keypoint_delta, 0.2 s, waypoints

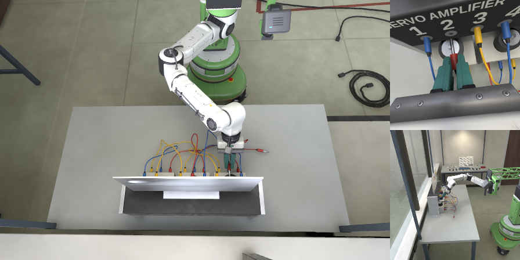R 96 960 256, -1 82 -58, -100 0 1, 12. Base. Camera 1181, -4 92 39, 100 4 0

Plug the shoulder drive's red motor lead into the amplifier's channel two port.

R498500490489501500514501500 B500500500
